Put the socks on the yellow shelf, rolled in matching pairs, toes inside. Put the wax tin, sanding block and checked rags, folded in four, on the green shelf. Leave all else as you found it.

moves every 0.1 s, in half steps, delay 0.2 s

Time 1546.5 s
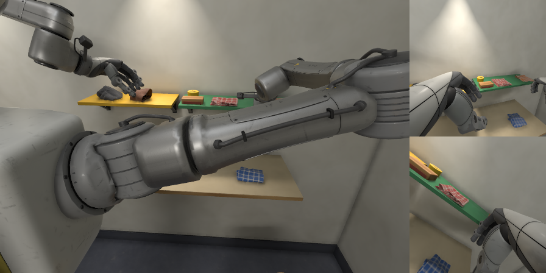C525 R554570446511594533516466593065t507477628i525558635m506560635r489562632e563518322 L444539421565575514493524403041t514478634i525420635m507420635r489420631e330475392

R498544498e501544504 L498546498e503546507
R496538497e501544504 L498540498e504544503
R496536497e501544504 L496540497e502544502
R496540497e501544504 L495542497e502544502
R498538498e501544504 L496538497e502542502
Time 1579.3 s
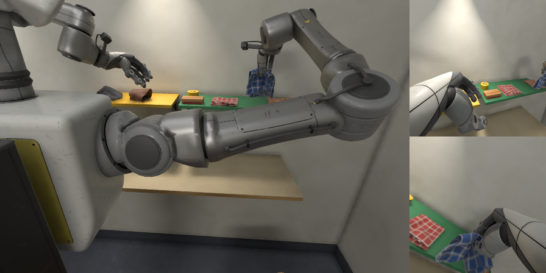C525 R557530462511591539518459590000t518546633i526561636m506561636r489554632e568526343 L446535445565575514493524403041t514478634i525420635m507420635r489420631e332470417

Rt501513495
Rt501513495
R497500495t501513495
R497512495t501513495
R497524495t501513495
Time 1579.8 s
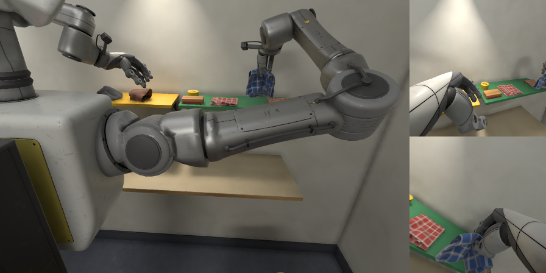C525 R557530463511591539518459590000t518546633i526561636m506561636r489554632e568526342 L446535445565575514493524403041t514478634i525420635m507420635r489420631e332470417

R497536493t501513495
R495542493t501513495
R496546491t501513495
R495544493t501513495m500494498
R497542495t501513495
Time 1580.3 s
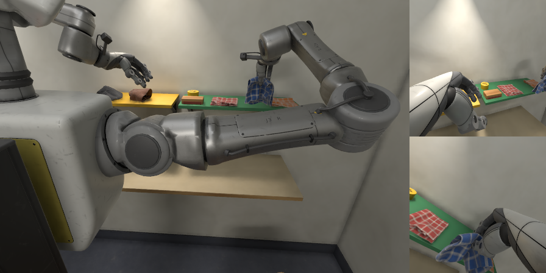C525 R557540462511591539518459590000t518546633i526561636m506561636r489554632e569533341 L446535446565575514493524403041t514478634i525420635m507420635r489420631e332470417

R498538500t501513495
R499536506t501513495
R498534512t501513495
R499530516t501513495
R498524520t501513495
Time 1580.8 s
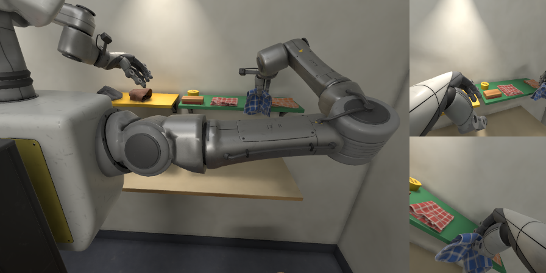C525 R557551463511591539518459590000t518546633i526561636m506561636r489554632e570537340 L446535445565575514493524403041t514478634i525420635m507420635r489420631e332470417

R498516520t501513495
R500508520t501516494i496486495m500494497
R499502524t501513495i497487495e490444520
R498502528t501513494e481416523
R498500528t501516493i497486494
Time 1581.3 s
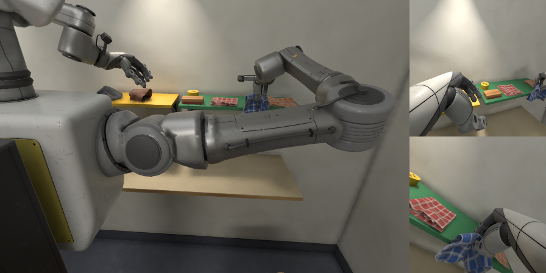C525 R557556470511591539518460590000t518546633i526561636m506561636r489554632e568528343 L446535445565575514493524403041t514478634i525420635m507420635r489420631e332470417

R502498529t502520492i496484494m500493497
R502496529t502524489i495483492m499492496
R500498531t503527487i495480491m499491495
R500502531t503530485i495478490m499489495
R502500529t503527487i498478491m500491496
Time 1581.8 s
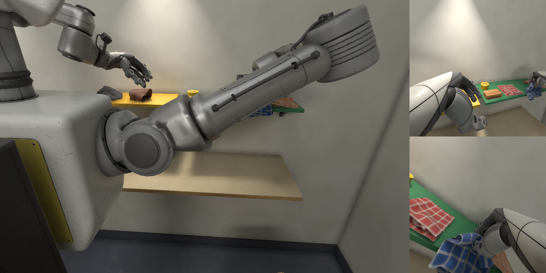C525 R558556479511591539518460590000t518546633i524561636m506560635r489554632e557499353 L446535445565574514493524403041t514478634i525420635m507420635r489420631e332470417

R501500525t502522490i498481493m501493497
R497498522t501514495i493489496m501495498r500499500
R494496517t501513495i491491497
R496496509t501513495i494489496
R497498504t501514495i496487495
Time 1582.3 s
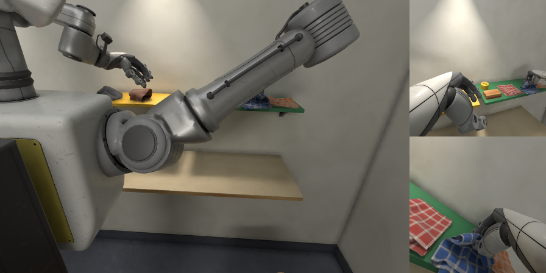C525 R558557486511591539518460590000t518547633i527560637m506560636r489553632e552495361 L446535446565575514493524403041t514478634i525420635m507420635r489420631e332470417

Rt501514495
Rt501514495
Rt501514495m500494498
Rt501514495
Rt501514494i496486495r500499500
R495496495t501514494m500493497
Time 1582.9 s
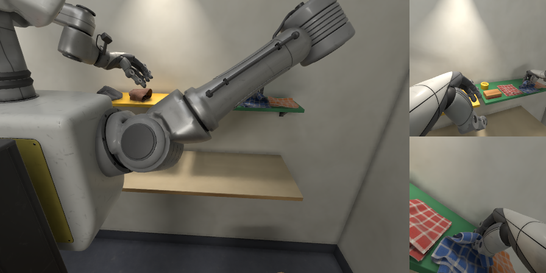C525 R558557487511591539518459590000t518547634i527561637m506560636r489553632e552495362 L446535446565575514493524403041t514478634i525420635m507420635r489420631e332470417

Rt501514494
Rt501514494
Rt501515494
Rt501515494
Rt501515494
Rt501515494 B505500500
Rt501515494 B516500500
Rt501515494 B528499500
